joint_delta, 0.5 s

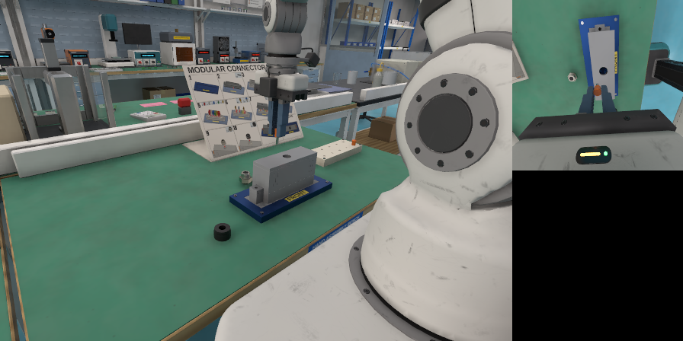R joints 23 19 124 -1 36 67, 446 -163 165, 0 -1 -100, -100 -1 0, 13. Torso joints 529. Base. Camera 26 275 346, 67 -61 -42, -66 -75 4

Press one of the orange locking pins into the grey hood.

R412507575505420584487 B500500500
